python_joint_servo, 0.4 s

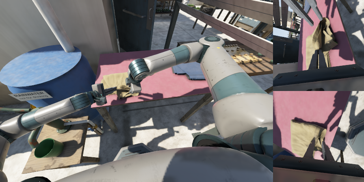R joints 88 30 -95 132 -119 85 12, 519 -60 92, 38 11 -92, -92 -1 -38, 31. L joints 50 46 -75 130 19 -50 -15, 578 53 51, 62 -59 -52, -64 0 -77, 4. Torso joints 657. Base. Head -12 52. Camera 129 -15 575, 60 -13 -79, -21 -98 0
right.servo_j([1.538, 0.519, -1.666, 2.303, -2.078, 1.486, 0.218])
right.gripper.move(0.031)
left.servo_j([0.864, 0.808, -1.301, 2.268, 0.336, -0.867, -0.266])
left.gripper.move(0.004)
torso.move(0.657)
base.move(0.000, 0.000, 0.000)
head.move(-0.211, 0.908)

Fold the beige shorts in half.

right.servo_j([1.592, 0.586, -1.579, 2.170, -1.749, 1.428, 0.009])
left.servo_j([0.864, 0.808, -1.301, 2.268, 0.335, -0.867, -0.266])
left.gripper.move(0.000)
